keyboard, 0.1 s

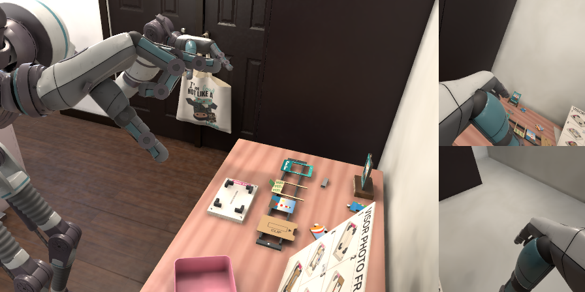R -39 219 440, 87 48 -10, 48 -80 37, 83, tips 21 -14 152, 22 125 154, 8 54 93. L -11 436 1151, 34 53 -78, -94 15 -31, 83, tips 21 14 152, 22 -126 154, 8 -55 93. Base. Camera 776, 2 54 84, 100 -4 0

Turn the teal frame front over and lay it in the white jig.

R> d9 f27 w14 i6 q1 j6
